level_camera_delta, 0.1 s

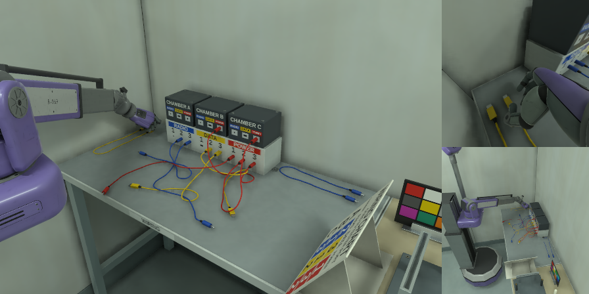R -328 624 1422, -9 80 59, 99 12 -1, 14, tips 17 25 104, 17 71 105, 6 37 87, -8 31 78, -18 32 70. Base. Camera 1423, -1 46 89, 100 2 0

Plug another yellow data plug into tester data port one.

R499505503500501500499t500500500i500500500m500500500r500500499l500500500 B500500500
